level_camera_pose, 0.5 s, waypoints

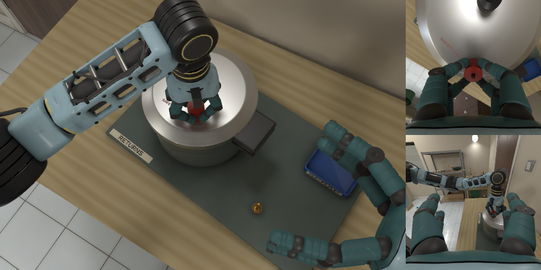R 93 371 98, -86 7 51, 51 4 86, 112, tips 19 -66 131, 19 66 131, -19 66 131, -19 -66 131. L -40 594 313, 0 100 0, 98 0 19, 12, tips 19 14 130, 19 -14 132, -19 -11 131, -19 9 132. Base. Camera 807, -4 92 40, 100 5 0
R523593275414507551551504586112t500500500i500500500m500500500r500500500 L490649328500600500598500519012t500500500i500500500m500500500r500500500 B500500500

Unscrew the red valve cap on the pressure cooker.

L490649328500600500598500519020t500503500i500496500m500498500r500504499
